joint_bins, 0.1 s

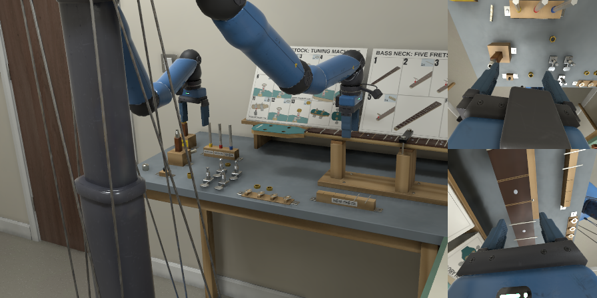R joints 1 44 50 0 -94 -101, 676 -225 186, 0 0 -100, -98 -18 0, 68. L joints 14 19 90 0 -109 -14, 531 327 178, 0 0 -100, 0 -100 0, 94. Torso joints 838. Base. Camera -866 -1021 734, 71 62 -33, 64 -77 -6

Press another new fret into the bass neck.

130 122 143 128 119 126 185 128 128 128 128 128 128 255 128 128 128 128
